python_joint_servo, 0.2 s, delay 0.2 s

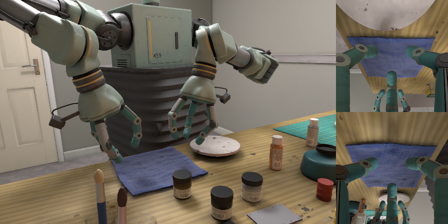R joints -33 110 7 127 -92 51 65, 345 -346 70, 7 30 -95, -74 66 16, 50, tips 0 -33 147, 28 17 146, -28 17 146. L joints 67 -4 -73 95 -145 111 73, 386 -176 69, -7 -30 -95, 95 27 -15, 50, tips 0 33 146, 28 -17 146, -29 -17 147. Torso joints 263. Camera 806 -587 276, -75 62 -24, 64 76 -3
right.servo_j([-0.571, 1.919, 0.124, 2.210, -1.603, 0.889, 1.138])
right.gripper.move(0.050)
right.move_thumb(0.000, -0.033, 0.147)
right.move_index(0.028, 0.017, 0.146)
right.move_middle(-0.028, 0.017, 0.146)
left.servo_j([1.172, -0.065, -1.283, 1.656, -2.534, 1.934, 1.277])
left.gripper.move(0.050)
left.move_thumb(0.000, 0.033, 0.146)
left.move_index(0.028, -0.017, 0.146)
left.move_middle(-0.029, -0.017, 0.147)
torso.move(0.263)

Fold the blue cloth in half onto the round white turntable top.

right.servo_j([-0.854, 2.007, 0.259, 2.179, -1.658, 0.709, 1.298])
right.move_index(0.029, 0.016, 0.147)
right.move_middle(-0.029, 0.016, 0.147)
left.servo_j([1.142, -0.130, -1.363, 1.535, -2.515, 1.802, 1.307])
left.move_thumb(0.000, 0.033, 0.147)
left.move_index(0.029, -0.016, 0.147)
left.move_middle(-0.029, -0.016, 0.147)
torso.move(0.262)
